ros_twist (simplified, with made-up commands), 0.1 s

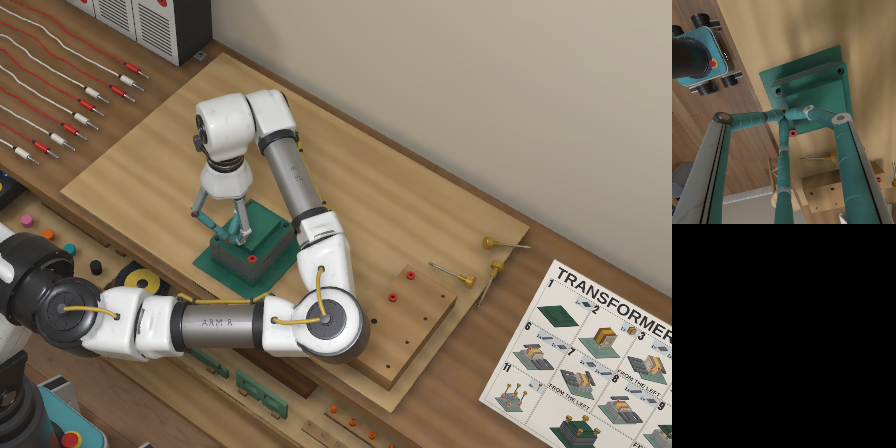R 423 -221 928, 0 -1 -100, 68 -73 1, 3, tips 0 -7 198, 7 4 198, -7 4 198. Base. Camera -334 -905 2343, 51 31 -80, 59 -80 6

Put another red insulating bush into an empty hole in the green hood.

twist: {linear: {x: 0.001, y: 0.037, z: -0.048}, angular: {x: 0.02, y: -0.02, z: 0.04}}
gripper: {position: 0.000}
thumb: {thumb_x: 0.000, thumb_y: 0.000, thumb_z: 0.000}
index: {index_x: 0.000, index_y: 0.000, index_z: 0.000}
middle: {middle_x: 0.000, middle_y: 0.000, middle_z: 0.000}
cmd_vel: {linear: {x: 0.000, y: 0.000}, angular: {z: 0.00}}
